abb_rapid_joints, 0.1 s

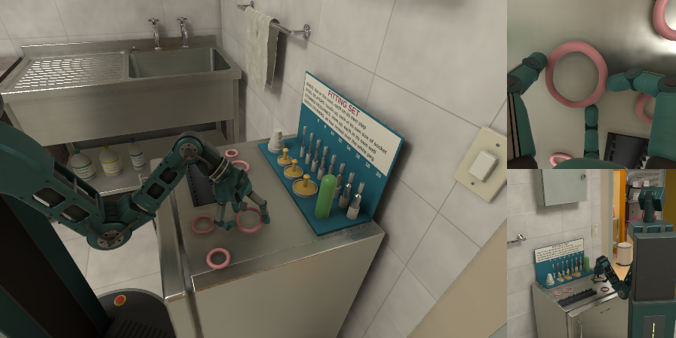R joints -41 16 118 -27 -89 -155, 448 235 23, 19 2 -98, -98 -10 -19, 68, tips 0 -69 155, 25 15 137, -25 14 137. Torso joints 613. Base. Camera 600 -256 588, -19 77 -61, 97 25 2
MoveAbsJ [-41.3,15.9,118.4,-27.1,-89.1,-155.3], vmax, fine, tool0;
g_MoveTo 67.9;
Set_thumb [0.0,-68.7,155.3];
Set_index [25.3,14.6,136.7];
Set_middle [-25.0,14.5,136.6];
Set_torso [612.6];
Set_base [0.0,0.0,0.0];

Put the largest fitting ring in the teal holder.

MoveAbsJ [-45.3,21.2,113.8,-26.9,-89.5,-155.2], vmax, fine, tool0;
g_MoveTo 64.4;
Set_thumb [0.0,-65.6,155.8];
Set_index [24.3,13.6,136.4];
Set_middle [-24.2,14.5,136.4];
Set_base [-0.1,0.0,0.0];
